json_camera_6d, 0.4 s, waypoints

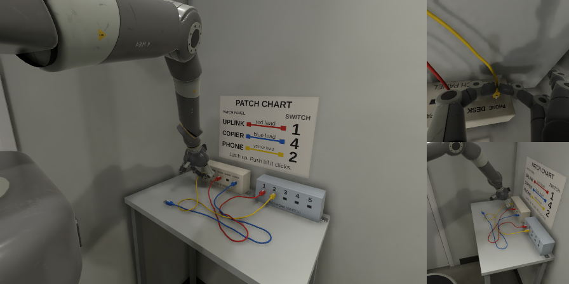R -58 162 936, 12 76 64, -80 -31 52, 3, tips 0 -15 157, 30 107 170, 0 11 159, -30 108 170. Camera 421, 1 -97 -23
{"arm": {"position": [-0.058, 0.162, 0.936], "rotation": [-0.591, 0.569, -0.572, -0.798, -0.310, 0.517], "gripper": 0.003, "thumb": [0.000, -0.015, 0.157], "index": [0.030, 0.107, 0.170], "middle": [0.000, 0.011, 0.159], "ring": [-0.030, 0.108, 0.170]}}

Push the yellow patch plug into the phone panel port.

{"arm": {"position": [-0.060, 0.142, 0.926], "rotation": [-0.586, 0.574, -0.572, -0.802, -0.308, 0.512], "gripper": 0.026, "thumb": [0.000, -0.027, 0.158], "index": [0.030, 0.123, 0.158], "middle": [0.000, 0.023, 0.160], "ring": [-0.030, 0.125, 0.157]}}
